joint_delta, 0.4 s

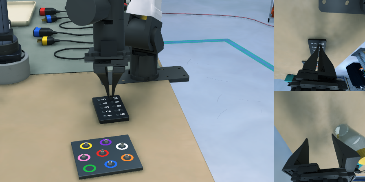R joints 1 24 75 80 91 -1, 398 -295 118, 0 -1 -100, -4 100 -1, 75. L joints 38 -28 146 50 96 28, 177 206 25, 22 -3 -98, 16 99 0, 5. Camera 977 87 426, -88 19 -44, 21 98 0

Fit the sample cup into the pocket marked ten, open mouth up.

L500517496502500504498
